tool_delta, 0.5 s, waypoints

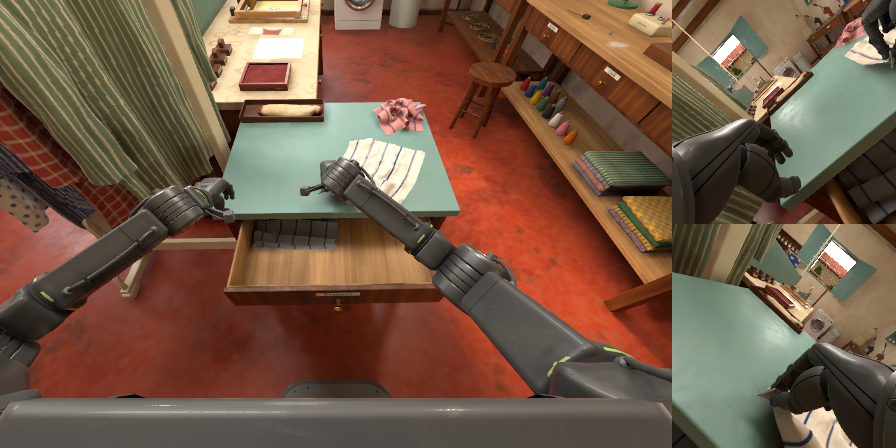R -27 533 509, -9 98 20, -14 -21 97, 0, tips 12 30 106, 19 41 105, 7 42 107, -9 36 47, -18 35 43. L -270 507 424, -1 97 26, 1 26 -97, 24, tips 13 -22 104, 20 -58 105, 5 -58 105, -9 -34 55, -18 -33 50. Base. Head 0 54. Camera 1380, 0 82 58, 100 0 0

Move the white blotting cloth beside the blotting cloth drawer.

R532501502500503498501t502520493i498492497m497489494r500500500l501499500 L493499500500501501499t500500500i500501500m500500500r500500500l501500499 B500500500 E501500
